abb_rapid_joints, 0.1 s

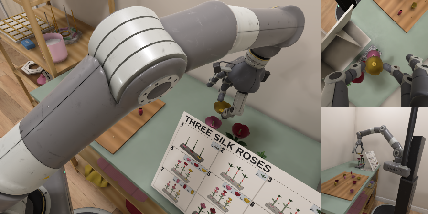R joints 12 44 29 68 -42 99 -82, 676 78 243, -18 11 -98, 41 91 2, 47, tips 0 -37 176, 30 94 176, 0 34 178, -30 96 176. Torso joints 766. Camera 268 -271 764, 31 60 -74, 91 -42 3
MoveAbsJ [12.1,43.6,29.0,67.5,-41.9,98.9,-82.5], vmax, fine, tool0;
g_MoveTo 47.4;
Set_thumb [0.0,-36.9,175.7];
Set_index [30.3,94.2,176.2];
Set_middle [0.0,33.8,178.0];
Set_ring [-30.3,96.0,176.1];
Set_torso [765.9];

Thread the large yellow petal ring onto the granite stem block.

MoveAbsJ [13.6,46.3,27.0,61.0,-44.0,103.7,-87.8], vmax, fine, tool0;
g_MoveTo 32.9;
Set_thumb [0.0,-28.7,174.2];
Set_index [30.3,95.1,176.4];
Set_middle [0.0,21.5,175.5];
Set_ring [-30.3,95.9,176.2];
